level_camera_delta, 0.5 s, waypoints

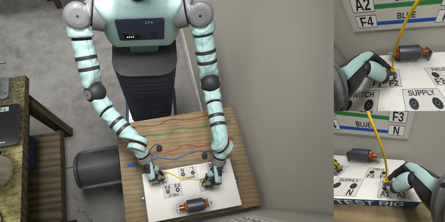R 0 1106 94, 63 77 -12, -17 -1 -98, 0, tips 13 33 104, 14 50 106, 5 38 53. L 192 1108 64, -56 76 -34, -50 2 87, 0, tips 15 -31 104, 13 -49 106, 5 -37 53. Base. Camera 2032, 2 94 35, 100 -2 0

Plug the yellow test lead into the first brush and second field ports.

R498512499501500501500t504527485i505471484m500500500 L501512501501500499500t502473486i506529483m500500500 B500500500
